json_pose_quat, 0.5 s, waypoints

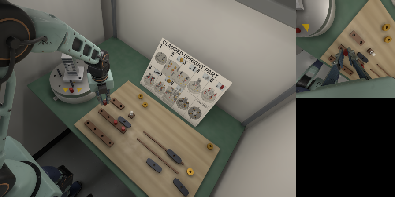R 456 88 115, 0 0 -100, 85 -53 0, 17. Base. Camera 203 -291 821, 48 27 -83, 64 -76 12
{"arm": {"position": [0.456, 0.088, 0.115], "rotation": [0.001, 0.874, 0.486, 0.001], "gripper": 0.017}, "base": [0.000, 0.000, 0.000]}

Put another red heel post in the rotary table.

{"arm": {"position": [0.519, 0.209, 0.151], "rotation": [0.004, 0.688, 0.726, 0.000], "gripper": 0.000}}
